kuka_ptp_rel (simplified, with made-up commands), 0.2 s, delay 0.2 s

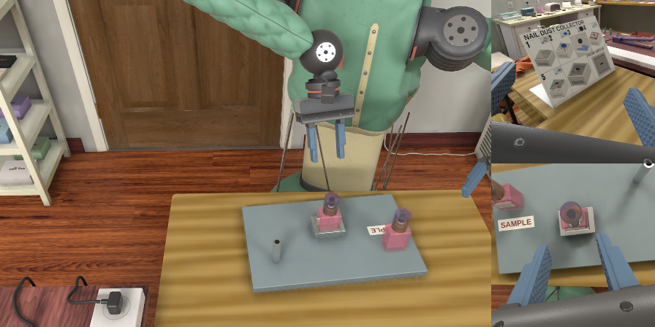R joints 132 30 -114 142 -100 56 85, 502 26 197, 42 25 -87, 52 -85 0, 46. L joints 47 89 -41 143 19 -32 -121, 637 328 303, 92 -38 -7, -39 -88 -29, 110. Torso joints 464. Camera 1243 114 841, -69 -25 -68, -33 94 -1

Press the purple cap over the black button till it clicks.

; hold
